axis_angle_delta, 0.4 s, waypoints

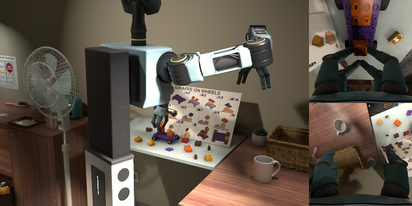R 491 -256 388, 0 0 -100, 0 100 0, 112, tips 19 -66 131, 19 66 131, -19 66 131, -19 -66 131. L 388 273 69, -5 24 -97, -95 -31 -2, 25, tips 18 20 130, 19 -20 131, -19 -5 130, -19 5 130. Base. Camera -842 -1188 721, 61 75 -26, 77 -64 0

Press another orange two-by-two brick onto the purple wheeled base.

right position: 0.0 0.0 0.0; rotation: -0.36 -0.93 -0.13 0.1
left position: -0.1 0.1 -0.6; rotation: 0.79 0.62 0.05 0.5; gripper: 1.0; thumb: 0.0 -2.5 -1.1; index: 0.0 4.0 -2.4; middle: 0.0 3.3 -2.6; ring: 0.0 -3.3 -2.6
base: 0.0 0.0 0.0
